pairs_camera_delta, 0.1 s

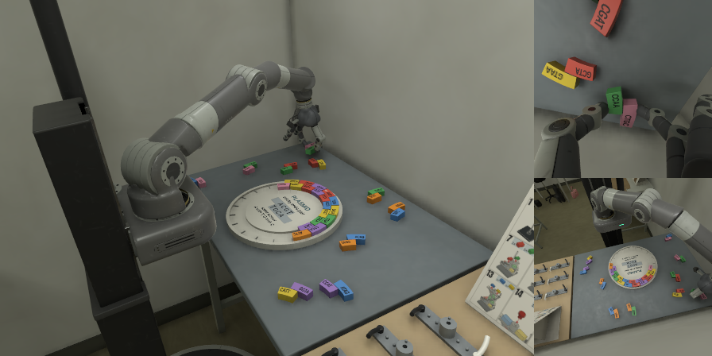R 179 -137 1661, 19 81 55, -62 -34 71, 45, tips 0 -36 176, 30 121 161, 0 33 178, -30 120 161. Base. Camera 720, -9 -88 -47

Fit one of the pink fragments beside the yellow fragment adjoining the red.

position x=-12 y=-9 z=-26 rotation rx=+0.0 ry=+1.4 rz=+1.0 grip=-16 thumb thumb_x=+0 thumb_y=+10 thumb_z=-2 index index_x=+0 index_y=-8 index_z=+6 middle middle_x=+0 middle_y=-15 middle_z=-4 ring ring_x=+0 ring_y=-7 ring_z=+6
